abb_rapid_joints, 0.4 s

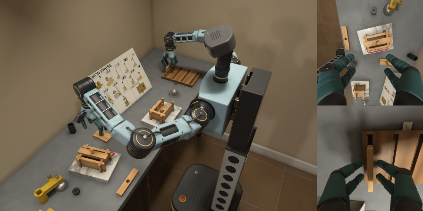R joints 103 57 -120 66 -75 75 6, 541 -449 66, 0 0 -100, -100 0 0, 27, tips 18 -22 131, 19 21 131, -19 22 131, -19 -22 131. L joints 113 69 -88 84 -84 114 16, 462 430 283, 0 0 -100, 100 -1 0, 70, tips 19 43 131, 19 -43 131, -19 -43 131, -19 43 131. Torso joints 663. Base. Camera -170 977 1113, 37 -65 -67, -88 -48 -1
T_ROB_R: MoveAbsJ [103.2,56.6,-120.3,66.0,-75.2,75.3,5.9], vmax, fine, tool0;
T_ROB_R: g_MoveTo 27.1;
T_ROB_R: Set_thumb [18.5,-21.8,131.0];
T_ROB_R: Set_index [18.6,21.5,130.7];
T_ROB_R: Set_middle [-18.6,21.8,131.1];
T_ROB_R: Set_ring [-18.6,-22.4,131.2];
T_ROB_L: MoveAbsJ [112.8,68.9,-88.4,83.7,-83.8,113.5,15.6], vmax, fine, tool0;
T_ROB_L: g_MoveTo 69.6;
T_ROB_L: Set_thumb [18.6,42.9,131.0];
T_ROB_L: Set_index [18.6,-43.0,131.2];
T_ROB_L: Set_middle [-18.6,-43.0,131.1];
T_ROB_L: Set_ring [-18.6,42.6,131.1];
Set_torso [662.9];
Set_base [0.0,0.0,0.0];

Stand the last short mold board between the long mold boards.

T_ROB_R: g_MoveTo 12.6;
T_ROB_R: Set_thumb [18.5,-12.9,131.0];
T_ROB_R: Set_index [18.6,14.7,130.7];
T_ROB_R: Set_middle [-18.6,13.3,131.1];
T_ROB_R: Set_ring [-18.6,-13.9,131.2];
T_ROB_L: g_MoveTo 69.2;
T_ROB_L: Set_thumb [18.6,42.7,131.0];
T_ROB_L: Set_middle [-18.6,-43.0,131.2];
T_ROB_L: Set_ring [-18.6,43.0,131.1];
